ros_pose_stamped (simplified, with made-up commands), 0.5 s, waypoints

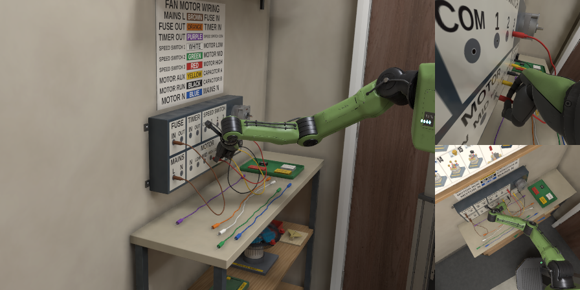R 394 -689 150, 19 -41 -89, -86 -51 5, 0, tips 17 37 106, 18 57 108, 7 45 63, -11 43 56. Base. Camera 1308 675 647, -54 -80 -25, -83 55 2
pose: {position: {x: 0.3941, y: -0.6886, z: 0.1501}, orientation: {x: 0.848, y: -0.475, z: 0.191, w: 0.137}}
gripper: {position: 0.0000}
thumb: {thumb_x: 0.0171, thumb_y: 0.0370, thumb_z: 0.1062}
index: {index_x: 0.0183, index_y: 0.0571, index_z: 0.1084}
middle: {middle_x: 0.0068, middle_y: 0.0450, middle_z: 0.0633}
ring: {ring_x: -0.0106, ring_y: 0.0431, ring_z: 0.0564}
base: {forward: 0.0000, left: 0.0000, turn_left: 0.000}

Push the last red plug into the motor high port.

pose: {position: {x: 0.4034, y: -0.7011, z: 0.1535}, orientation: {x: 0.847, y: -0.477, z: 0.201, w: 0.122}}
thumb: {thumb_x: 0.0211, thumb_y: 0.0564, thumb_z: 0.0940}
index: {index_x: 0.0233, index_y: 0.0381, index_z: 0.0934}
middle: {middle_x: 0.0063, middle_y: 0.0454, middle_z: 0.0628}
ring: {ring_x: -0.0100, ring_y: 0.0431, ring_z: 0.0558}
